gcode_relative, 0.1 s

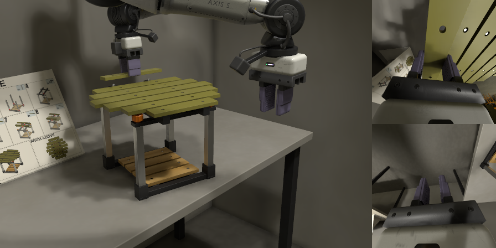R 531 11 1060, 1 0 -100, -95 -30 -1, 24. L -61 -50 1018, 13 1 -99, 99 5 13, 41. Base. Camera 1137 -535 1317, -82 46 -35, 50 87 -1

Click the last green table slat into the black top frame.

T2 G91 G1 X0.1 Y-0.4 Z-1.7 A-0.2 B0.0 C0.0 S32.0
